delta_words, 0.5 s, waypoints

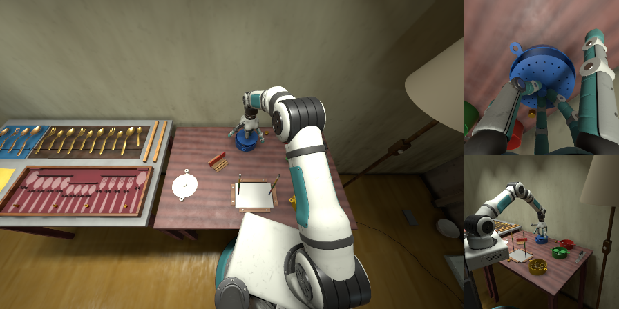R 91 772 631, 0 100 0, 23 0 97, 12, tips 0 -14 146, 100 -32 140, 9 12 146, -8 11 147, -89 -29 145. Base. Camera 847, 0 84 54, 100 0 0

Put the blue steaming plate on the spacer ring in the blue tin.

R left 5 down 20 near 3 tipright 1 close 12t500508496i500500500m496494496r505494496l500500500
